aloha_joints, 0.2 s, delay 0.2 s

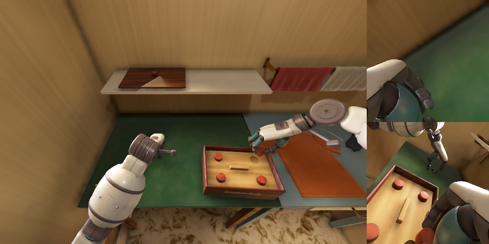R joints 86 82 -81 116 112 -52 -56, 524 -339 163, -1 2 -100, 22 97 2, 26, tips 21 33 153, 30 80 155, 5 78 155. L joints 27 18 -24 126 0 -90 32, 580 117 50, 1 1 -100, -100 -5 -1, 17, tips 21 -39 153, 30 -76 154, 6 -77 154. Torso joints 495. Base. Head 0 46. Camera 187 -1 683, 70 0 -72, 0 -100 0
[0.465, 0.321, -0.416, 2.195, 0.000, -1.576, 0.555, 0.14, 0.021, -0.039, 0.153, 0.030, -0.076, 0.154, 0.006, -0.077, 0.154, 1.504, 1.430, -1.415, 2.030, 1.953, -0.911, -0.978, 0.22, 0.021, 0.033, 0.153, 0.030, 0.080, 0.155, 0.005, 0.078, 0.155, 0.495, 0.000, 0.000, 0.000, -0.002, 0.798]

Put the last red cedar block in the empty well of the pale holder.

[0.464, 0.321, -0.417, 2.195, -0.001, -1.575, 0.555, 0.14, 0.021, -0.039, 0.153, 0.030, -0.076, 0.155, 0.006, -0.077, 0.155, 1.522, 1.413, -1.504, 2.007, 1.941, -0.852, -1.011, 0.09, 0.022, 0.045, 0.150, 0.029, 0.070, 0.152, 0.006, 0.077, 0.154, 0.495, 0.000, 0.000, 0.000, -0.002, 0.798]
